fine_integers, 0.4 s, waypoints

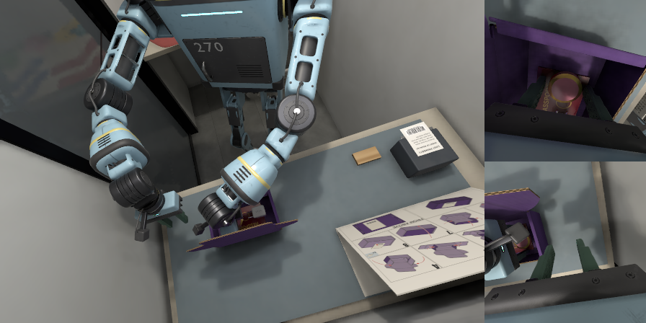R 621 -68 157, 21 12 -97, 43 -90 -2, 40. L 579 72 33, -2 -1 -100, -91 -42 2, 67. Base. Camera 652 267 798, -34 -25 -91, -19 96 -19
62092,-6809,15690,-29773,-6639,-3600,3974,57891,7233,3282,26399,-16787,-156,6673,0,0,0

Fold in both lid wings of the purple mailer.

61950,-6670,15912,-29469,-7526,-3613,3974,57920,7245,5613,26506,-16794,-4,6673,-11,-29,-2
